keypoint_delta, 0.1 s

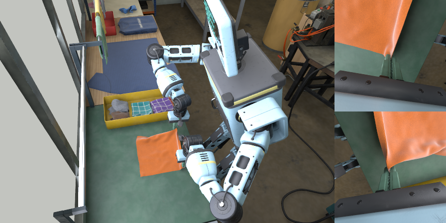R 62 1021 782, -13 99 -4, -96 -13 -23, 2. L 104 1046 562, -12 99 1, 97 11 20, 2. Base. Camera 1086, 1 75 66, 100 -2 0

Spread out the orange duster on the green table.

R513496504486498496495498498 L500497501508501500500501498 B500500500
